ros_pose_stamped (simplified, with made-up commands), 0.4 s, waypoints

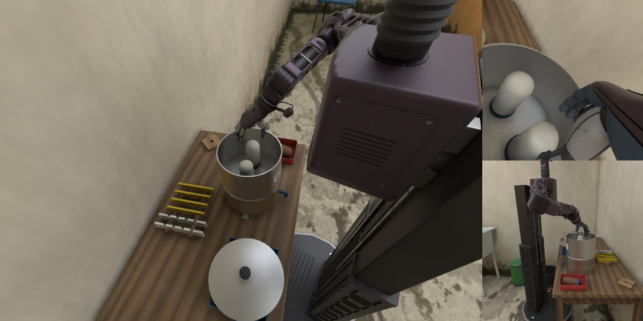R 341 -122 270, 0 1 -100, 72 70 1, 57, tips 14 5 104, 17 74 106, 4 74 106, -10 73 102, -23 74 92. Base. Camera 69 343 810, 37 -52 -77, -87 -49 -8
pose: {position: {x: 0.3409, y: -0.1221, z: 0.2704}, orientation: {x: 0.388, y: 0.922, z: 0.004, w: 0.001}}
gripper: {position: 0.0569}
thumb: {thumb_x: 0.0140, thumb_y: 0.0047, thumb_z: 0.1044}
index: {index_x: 0.0174, index_y: 0.0743, index_z: 0.1056}
middle: {middle_x: 0.0035, middle_y: 0.0742, middle_z: 0.1058}
ring: {ring_x: -0.0103, ring_y: 0.0734, ring_z: 0.1023}
little: {little_x: -0.0227, little_y: 0.0735, little_z: 0.0921}
base: {forward: 0.0000, left: 0.0000, turn_left: 0.000}

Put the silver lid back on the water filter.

pose: {position: {x: 0.3312, y: -0.0580, z: 0.3101}, orientation: {x: 0.394, y: 0.916, z: 0.032, w: -0.070}}
gripper: {position: 0.0553}
thumb: {thumb_x: 0.0133, thumb_y: 0.0051, thumb_z: 0.1044}
index: {index_x: 0.0172, index_y: 0.0731, index_z: 0.1056}
middle: {middle_x: 0.0035, middle_y: 0.0735, middle_z: 0.1058}
ring: {ring_x: -0.0103, ring_y: 0.0741, ring_z: 0.1023}
little: {little_x: -0.0231, little_y: 0.0747, little_z: 0.0921}
base: {forward: -0.0001, left: 0.0002, turn_left: 0.000}
